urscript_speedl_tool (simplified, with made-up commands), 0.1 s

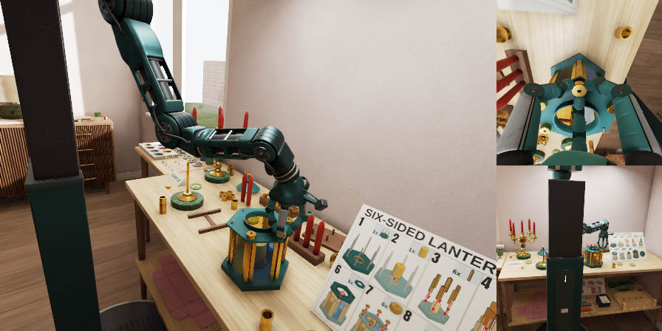R 122 371 575, -1 100 0, -97 -1 -22, 19, tips 0 -18 151, 15 9 152, -15 9 152. Base. Camera 544, 3 33 95, 100 -9 0

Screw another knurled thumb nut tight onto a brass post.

speedl(in_tool([0.001, -0.001, -0.007, 0.07, -0.06, 1.21]), a=5)
rq_move(248)
set_thumb([0.000, 0.000, 0.000])
set_index([0.000, 0.000, 0.000])
set_middle([0.000, 0.000, 0.000])
set_base([0.000, 0.000, 0.00])
